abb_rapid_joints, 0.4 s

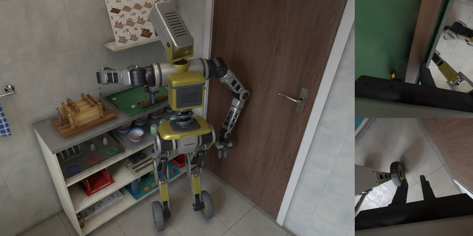R joints 16 45 -112 70 0 -23 106, 81 -330 466, 0 0 -100, 0 -100 0, 30. L joints 71 40 -92 122 71 -86 18, 332 114 854, 0 0 -100, -91 -42 0, 27. Torso joints 412. Base. Camera -1228 371 1743, 81 -23 -55, -27 -96 0
T_ROB_R: MoveAbsJ [16.1,44.8,-112.2,69.7,0.0,-22.7,105.6], vmax, fine, tool0;
T_ROB_R: g_MoveTo 30.1;
T_ROB_L: MoveAbsJ [71.3,39.7,-91.5,122.0,70.8,-86.3,17.9], vmax, fine, tool0;
T_ROB_L: g_MoveTo 27.3;
Set_torso [411.5];
Set_base [0.0,0.0,0.0];

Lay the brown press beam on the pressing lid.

T_ROB_L: MoveAbsJ [74.5,49.1,-88.1,127.0,76.1,-88.2,12.8], vmax, fine, tool0;
T_ROB_L: g_MoveTo 0.0;
